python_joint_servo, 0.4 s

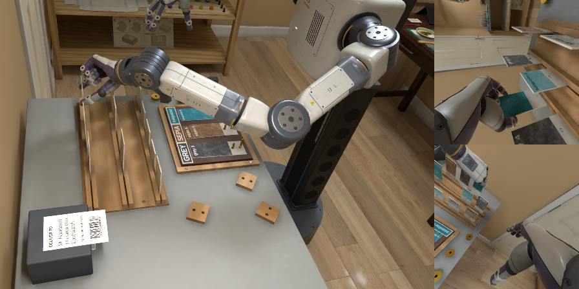R joints 93 41 -79 120 -118 92 -105, 520 -114 192, 0 0 -100, 100 0 0, 96, tips 15 -12 123, 21 106 124, 4 106 125, -13 107 122, -28 104 102. L joints 67 26 -54 67 77 -46 -83, 779 105 122, 76 -1 -65, 1 100 0, 33, tips 15 -14 124, 15 -79 125, 6 -44 66, -10 -42 59, -22 -40 54. Torso joints 637. Camera 799 936 731, -33 -67 -67, -94 29 17
right.servo_j([1.615, 0.722, -1.374, 2.090, -2.061, 1.604, -1.826])
right.gripper.move(0.096)
right.move_thumb(0.015, -0.012, 0.123)
right.move_index(0.021, 0.106, 0.124)
right.move_middle(0.004, 0.106, 0.125)
right.move_ring(-0.013, 0.107, 0.122)
right.move_little(-0.028, 0.104, 0.102)
left.servo_j([1.162, 0.447, -0.942, 1.164, 1.348, -0.808, -1.445])
left.gripper.move(0.033)
left.move_thumb(0.015, -0.014, 0.124)
left.move_index(0.015, -0.079, 0.125)
left.move_middle(0.006, -0.044, 0.066)
left.move_ring(-0.010, -0.042, 0.059)
left.move_little(-0.022, -0.040, 0.054)
torso.move(0.637)

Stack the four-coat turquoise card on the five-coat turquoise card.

right.servo_j([1.615, 0.721, -1.374, 2.091, -2.062, 1.604, -1.825])
left.servo_j([1.364, 0.413, -0.936, 1.101, 1.460, -1.176, -1.245])
left.gripper.move(0.018)
left.move_thumb(0.015, -0.020, 0.123)
left.move_index(0.016, -0.073, 0.125)
left.move_middle(0.006, -0.045, 0.066)
left.move_ring(-0.011, -0.042, 0.059)
left.move_little(-0.021, -0.040, 0.054)
